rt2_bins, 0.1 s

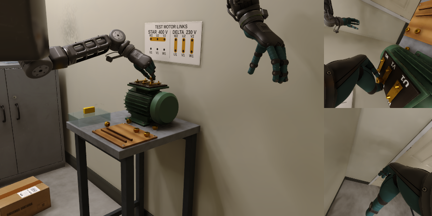R 629 -67 277, 3 3 -100, -7 -100 -3, 96, tips 15 -12 123, 21 106 124, 4 106 125, -13 107 122. L 555 505 189, 62 16 -77, -25 97 -1, 8, tips 15 -31 124, 15 -63 125, 6 -45 63, -11 -43 56. Base. Camera 31 -580 370, 46 85 -26, 88 -47 2

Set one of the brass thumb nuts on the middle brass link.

0 128 128 128 128 128 128 0 128 128 128 128 128 128 128 128 128 128 128 128 128 128 128 128 128 128 221 128 130 128 128 126 128 128 128 128 128 128 128 128 128 128
